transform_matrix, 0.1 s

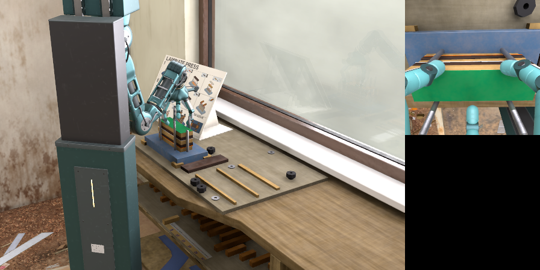R 425 -125 154, 0 0 -100, -97 -24 0, 81, tips 0 -49 153, 42 24 152, -42 25 153. Base. Camera -1611 -698 926, 91 21 -37, 22 -97 0
matrix: 0.236 -0.972 0.005 0.425 -0.972 -0.236 0.000 -0.125 0.002 -0.004 -1.000 0.154; gripper: 0.081; thumb: 0.000 -0.049 0.153; index: 0.042 0.024 0.152; middle: -0.042 0.025 0.153
base: 0.000 0.000 0.000

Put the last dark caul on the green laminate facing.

matrix: 0.236 -0.972 0.005 0.425 -0.972 -0.236 0.000 -0.125 0.001 -0.005 -1.000 0.176; index: 0.043 0.025 0.153; middle: -0.043 0.025 0.153
